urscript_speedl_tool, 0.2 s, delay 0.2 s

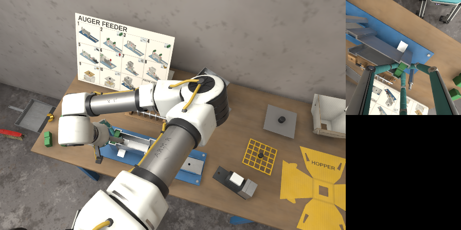R -192 861 343, 15 93 32, -95 5 30, 21, tips 0 -22 202, 13 7 200, -13 7 199. Base. Camera 933, 4 89 46, 100 -4 0

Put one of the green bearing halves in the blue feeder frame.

speedl(in_tool([0.006, 0.000, 0.008, 0.00, 0.00, 0.00]), a=5)
rq_move(228)
set_thumb([0.000, 0.000, 0.000])
set_index([0.000, 0.000, 0.000])
set_middle([-0.001, -0.005, 0.001])
set_base([0.000, 0.000, 0.00])
